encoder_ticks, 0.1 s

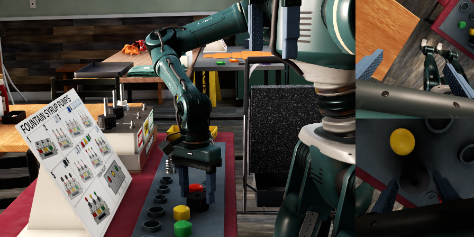R joints 72 20 -111 106 66 -70 58, 332 -36 33, -1 0 -100, 57 -82 -1, 64. L joints -3 114 26 120 121 -96 38, 321 340 409, 0 0 -100, 0 -100 0, 110. Torso joints 478. Base. Camera 679 1116 499, -25 -94 -23, -96 26 -3
2872,2273,789,3251,2797,1251,2710,64,2008,3340,2343,3416,3429,960,2481,110,478,0,0,2048

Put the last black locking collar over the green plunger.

2862,2274,785,3245,2784,1262,2710,24,2008,3339,2343,3416,3429,960,2481,110,478,0,0,2048
